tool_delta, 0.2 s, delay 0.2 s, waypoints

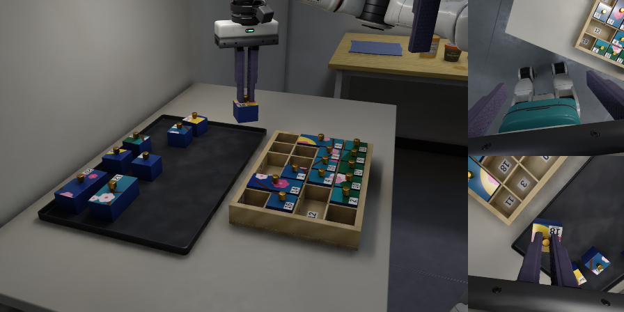R 24 337 907, -1 100 1, -97 0 -25, 12. L 236 122 440, 0 100 0, -19 0 98, 128. Base. Camera 484, 0 48 88, 100 1 0

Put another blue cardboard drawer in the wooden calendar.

R559441500500502439488 L500500500500500500500 B500500500
